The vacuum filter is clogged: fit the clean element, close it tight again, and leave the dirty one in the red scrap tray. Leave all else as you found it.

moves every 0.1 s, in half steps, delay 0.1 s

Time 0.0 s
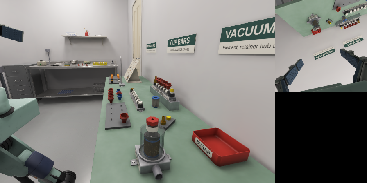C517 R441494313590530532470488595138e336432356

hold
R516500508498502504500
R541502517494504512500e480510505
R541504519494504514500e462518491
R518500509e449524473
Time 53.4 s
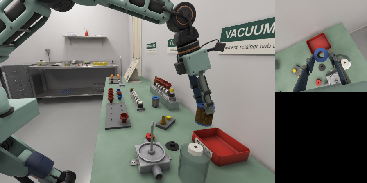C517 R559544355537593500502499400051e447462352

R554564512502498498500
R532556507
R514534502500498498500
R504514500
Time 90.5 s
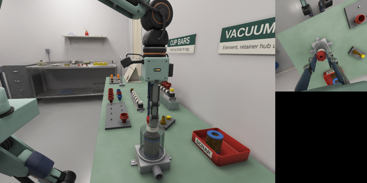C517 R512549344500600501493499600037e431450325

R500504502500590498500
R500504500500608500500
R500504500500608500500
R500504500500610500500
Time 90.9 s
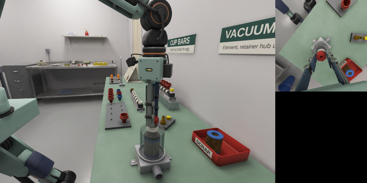C517 R512549344500600500544500590037e431448329

R500504500500610500500
R500502500500608500500
R500502498500610500500
R500502498500610498500
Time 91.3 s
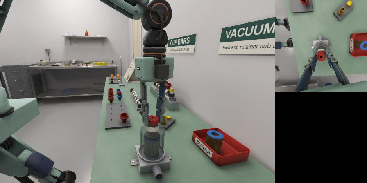C517 R512549344500600500595500531037e431446335

R498502498500608498500
R498502498500610498500
R498502498500610498500
R498502498500608500500
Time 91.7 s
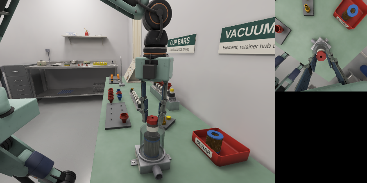C517 R512549344500600500587500451037e431446341

R498502498500608500500
R498502498500608500500
R496502500500606500500
R496502500500608500500
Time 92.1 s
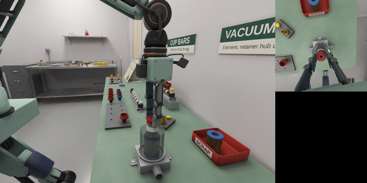C517 R513549344500600500525500403037e431445346

R496502500500608500500
R496502500500610500500
R496502500500608500500
R496502500502608500500
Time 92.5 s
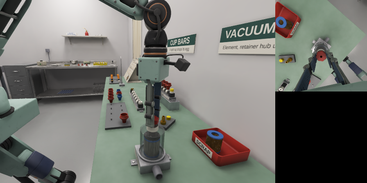C517 R512549344500600500447500415037e431446351

R496502502502608498500
R498502502500608498500
R498502502500608498500
R498502502500608498500
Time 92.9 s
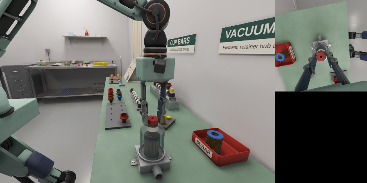C517 R512549343500600500402500480037e432446357

R498502502500606498500
R498502502502606498500
R498502502500608498500
R500502502500608500500
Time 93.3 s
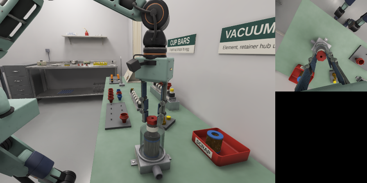C517 R512549343500600500418500557037e432448362

R500502502500608500500
R500502502500608500500
R500502502500600500500
R500502502500562500500
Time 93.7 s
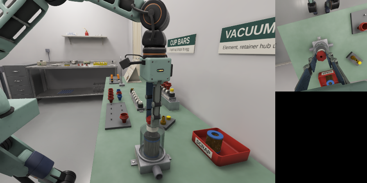C517 R512549344500600500486500599037e433450368

R500502500500524500500
hold
hold
R500502500500498500513
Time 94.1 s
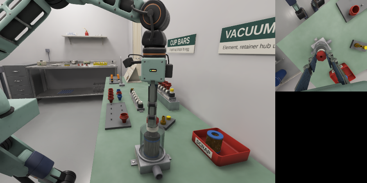C517 R512549344500600500514500599037e433451371

hold
hold
hold
R500498500500494500500
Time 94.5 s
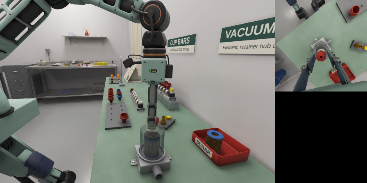C517 R512550344500600500513500599050e433451371

R500498500500456500500
R502500500500414500500
R502500498500396500500
R500500500500394500500
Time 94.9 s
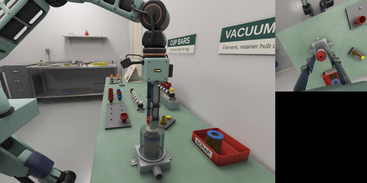C517 R512549344500600500481500598050e433450368

R500498500500390500500
R500500500500392500500
R500500500500392500500
R500500500500392500500
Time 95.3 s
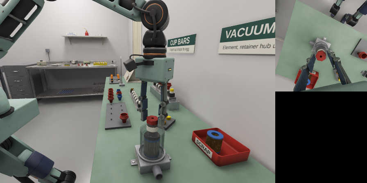C517 R512549344500600500416500554050e432448362

R500498500500392500500
R500500500500392500500
R500500500500392500500
R500500500498394500500
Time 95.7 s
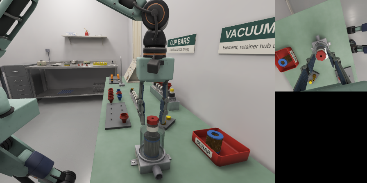C517 R512549344500600500403500476050e432446356

R500500500498394500500
R498500500500392502500
R500500500500390502500
R500500500500392500500
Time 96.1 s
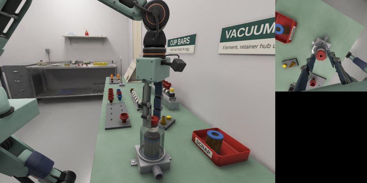C517 R512549344500600500451500413050e431445351

R500500500500394500500
R500500500500394500500
R500500500500392500500
R500500500500392500500
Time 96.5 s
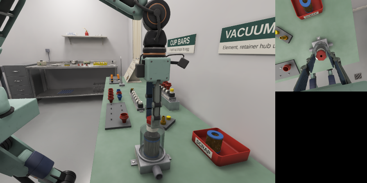C517 R512549344500600500529500404050e431445346

R500498500498394502500
R500500500498394502500
R500500500500392500500
R500500498500392500500
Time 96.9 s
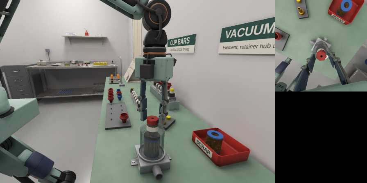C517 R512549344500600499589500455050e431445340

R500500500500392500500
R500500502500394502500
R500500500500392502500
R500500500500394500500
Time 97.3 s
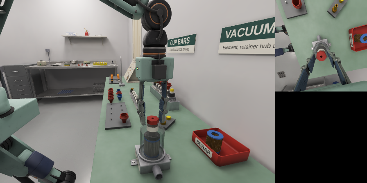C517 R512549344500600500594500535050e431446335

R500500500500392500500
R500500500500394500500
R500500500500392500500
R498500500500400500500
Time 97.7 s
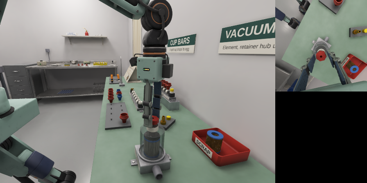C517 R512549344500600500540500592050e431448329

R500500500500438500500
hold
R500500500500498500500
R500500500500500500475
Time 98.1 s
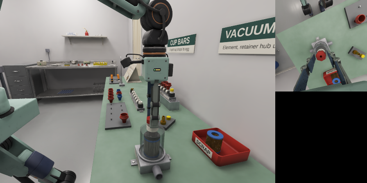C517 R512549344500600500493500600050e431449325

R500500500
hold
hold
hold
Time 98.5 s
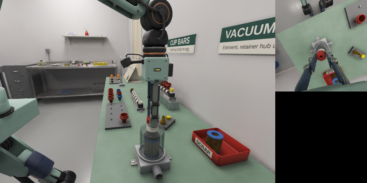C517 R512549344500600500492500600037e431449325

hold
R500500502500508500500
R500500502500546500500
R500500502500586500500
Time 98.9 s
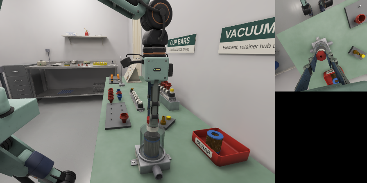C517 R512549344500600500495500600036e431449325

R500500502500604500500
R500500500502608500500
R500500500500608500500
R500500500500606498500
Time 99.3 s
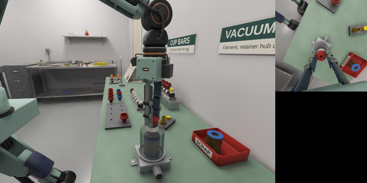C517 R512549344500600500562500579036e431447331

R500500500502608498500
R498500500502608498500
R498500500500608498500
R498500500500608498500
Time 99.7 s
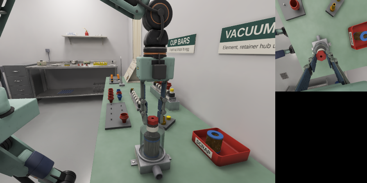C517 R512549344500600500600501510036e431446337

R498500500500610498500
R498500500500608498500
R498500500500606498500
R498500500500608498500
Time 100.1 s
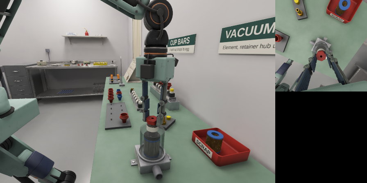C517 R512549344499600500576501435036e431446342

R498500500500608498500
R496500500498608498500
R496500500498608498500
R496500500498608500500
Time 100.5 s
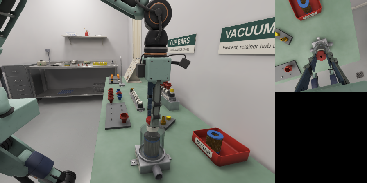C517 R512549344500600501505501400036e431445347

R498500502498608500500
R498500502500608500500
R498500502500608500500
R498500502500608500500
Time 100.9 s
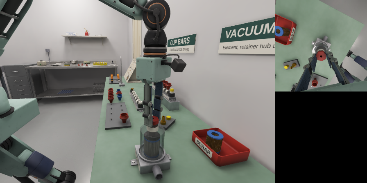C517 R512549344500600500431500428036e431446353

R498500502500608500500
R498500502500608500500
R498500502500606500500
R498500502500608500500
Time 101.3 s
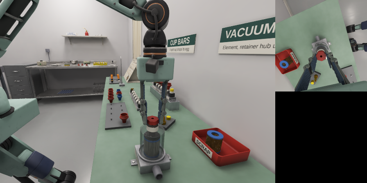C517 R512549344500600500400500501036e432447358

R498500502500608500500
R498500502502608500500
R500500502502608498500
R500500502500606500500
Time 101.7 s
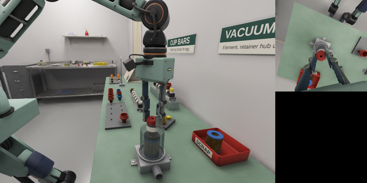C517 R512549344500600500432500573036e432448364

R500500502500608500500
R500500502500602498500
R500498502500562500500
R500498500500522500500
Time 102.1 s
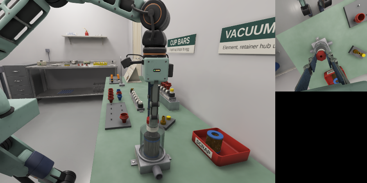C517 R512549344500600500504500600036e433451370

hold
hold
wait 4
R500496500500500500513
hold
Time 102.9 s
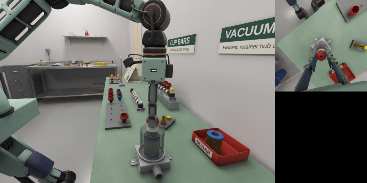C517 R512549344500600500514500599036e433451371

hold
hold
R500502500500476500500
R500502500500432500500
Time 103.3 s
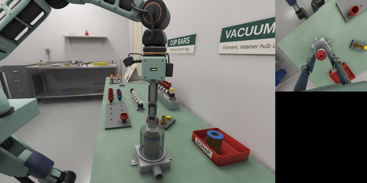C517 R512549344500600500514500599050e433451371

R500500500500402500500
R498500500500394500500
R500500500500392500500
R500500500500392500500
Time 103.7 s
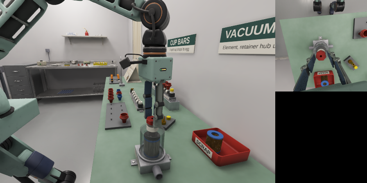C517 R512549344500600500453500588050e432449366

R500500500500394500500
R500500500500392500500
R500500498500392500500
R500500498498392500500
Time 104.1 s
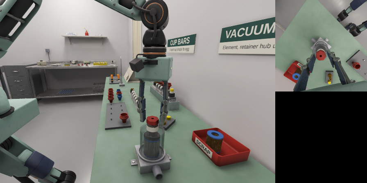C517 R512549344500600500404500526050e432447360

R500500500498392500500
R500500502500394502500
R500500500500394502500
R500500500500392500500
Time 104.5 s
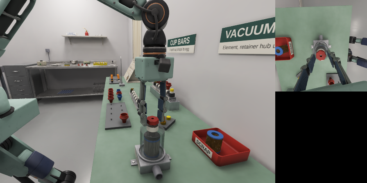C517 R512549344500600500415500448050e431446354

R500500500500392500500
R500500500500394500500
R500500500500392500500
R498500500500392500500
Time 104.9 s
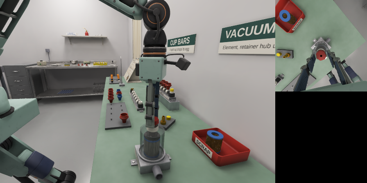C517 R512549344500600500479500402050e431445349

R500500500500394502500
R500500500498392502500
R500502500500392500500
R500500500500392500500
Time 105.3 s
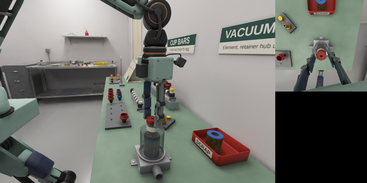C517 R512549344500600500556500417050e431445344

R500500500500394500500
R500500502500394500500
R500502500500392500500
R500502498498392500500
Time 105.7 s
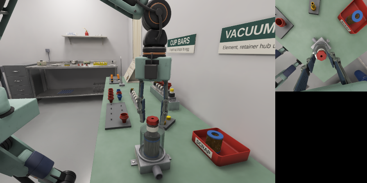C517 R512549344500600500599500484050e430446338

R500500498498392500500
R500498500500392502500
R500500500500392502500
R500502500500392500500
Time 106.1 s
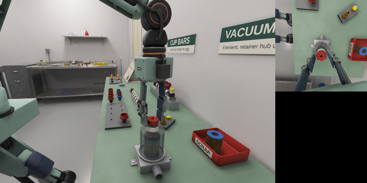C517 R512549344500600500579500561050e431447333

R500500500500392500500
R500500500500394500500
R500502500500416500500
R498500500500458500500
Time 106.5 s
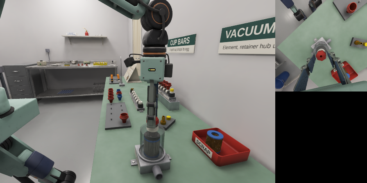C517 R512549344500600500511500599050e431449327

hold
hold
R502500500500502500475
hold
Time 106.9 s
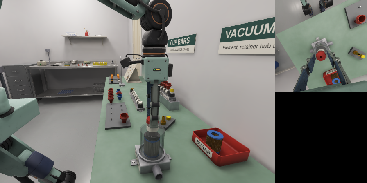C517 R512549344500600500492500600050e431449325

hold
hold
hold
hold
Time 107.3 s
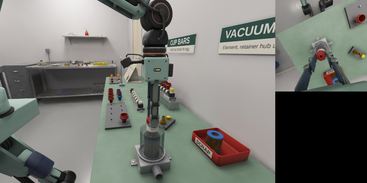C517 R512549344500600500493500600038e431449325

R500500502500524500500
R500500502500568500500
R500500502502596500500
R500500502502606500500
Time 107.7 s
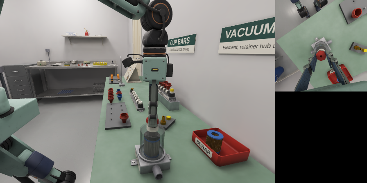C517 R512549344500600500516500599037e431449327

R500500500500608500500
R498500500500610498500
R498500500500608498500
R498500500502606498500
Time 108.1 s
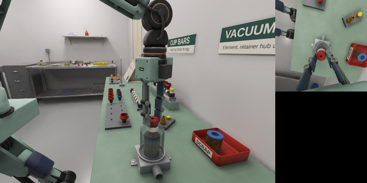C517 R512549344500600500582500557037e431447333

R498500500502608498500
R498500500502608498500
R498500500500608498500
R498500500500608498500
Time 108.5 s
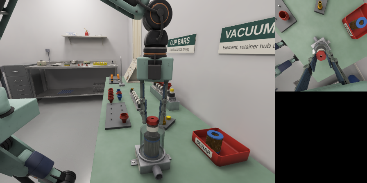C517 R512549344500600500598500480037e431446339

R498500500500608498500
R498500500500608498500
R498500500498608500500
R498500500498608500500
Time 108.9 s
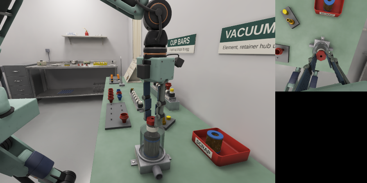C517 R512549344500600501552500415037e431445344

R498500500500608500500
R498500500500608500500
R498500500500608500500
R498500502500610500500
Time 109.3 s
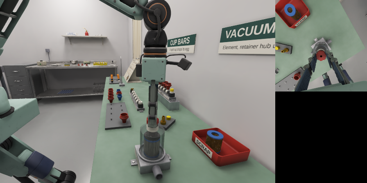C517 R512549344500600500475500403037e431445349

R498500502500608500500
R498500502500608500500
R498500502500608500500
R498500502500606500500
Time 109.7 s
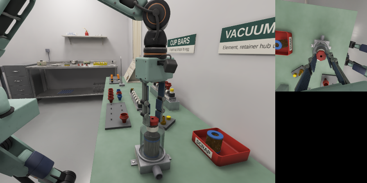C517 R512549344500600500412500452037e432446355

R498500502500608498500
R498500502500608498500
R498500502500608498500
R498500502500608498500
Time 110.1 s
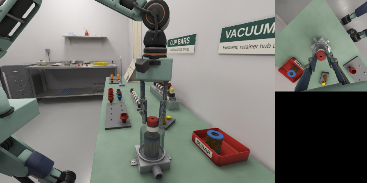C517 R512549344499600500405499531037e432447361

R498500502500608498500
R498500502500608498500
R498500502500608498500
R500500502500608500500
